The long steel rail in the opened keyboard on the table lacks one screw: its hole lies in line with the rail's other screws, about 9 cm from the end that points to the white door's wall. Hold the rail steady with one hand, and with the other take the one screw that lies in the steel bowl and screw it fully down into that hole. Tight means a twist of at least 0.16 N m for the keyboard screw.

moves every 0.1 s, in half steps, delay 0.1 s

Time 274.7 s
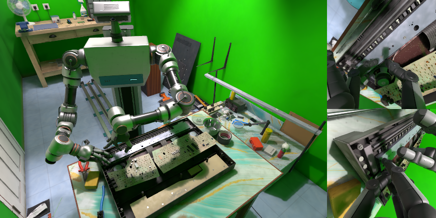C538 R421703407578562508558423527000t500527635i523509655m500534656r477509655e348691477 L444697420500600499596500471015t500517645i523397629m500485647r477403634e523637444

L500508498
L499508498r500496496
Rt500505496 L500508498
L500508498r500496497
L500508498
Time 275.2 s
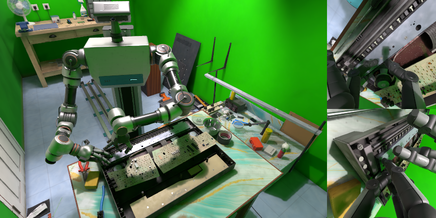C538 R421703407578562508558423527000t500527635i523509655m500534656r477509655e348691477 L444699420500600499596500471015t500517645i523397629m500485647r477401632e523638444

L500508500
L500508500r500499499
Ri500479492m500488498 L499508498
Rm500488499 L499510498
Rm500488499
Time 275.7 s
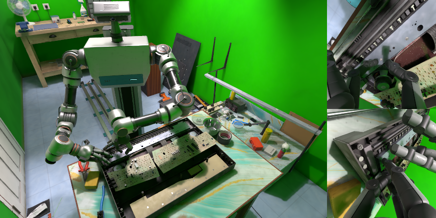C538 R421703407578562508558423527000t500527636i523509655m500534655r477509655e348691477 L444700420500600499596500471015t500517645i523397629m500485647r477398629e523639444

Rt500505495
Ri500479493
Rm500488500
Rt500505495 L500502498
L500506498
L500510498
L499510498
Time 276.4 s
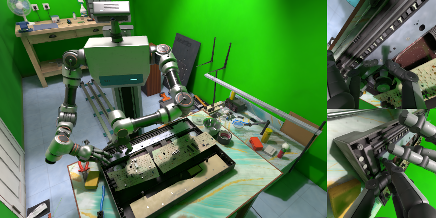C538 R421703407578562508558423527000t500526635i523509656m500534656r477509655e348691477 L444702420500600499596500471015t500517645i523397629m500485647r477398629e523639444

L499508498
Rm500488499
Rt500506496
hold
Ri500480493
Rt500508493 Lt500497500m500503500
Rt500505495 Lt500495500m500505500
Rt500505496
Rm500487498 Lt500495500m500505500
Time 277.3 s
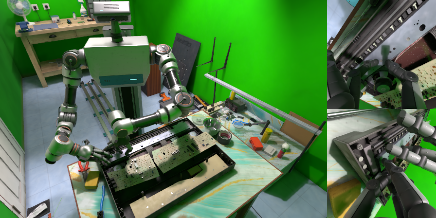C538 R421703407578562508558423527000t500527636i523509655m500535656r477509655e348691477 L444702420500600499596500471010t500515645i523397629m500488647r477398629e523640444

Lt500495500m500505500
Rm500488499 L500508498t500495500m500500499
Rt500505495 Lt500495500m500499500
Lt500495500
Rm500487500 Lt500500499m500501500
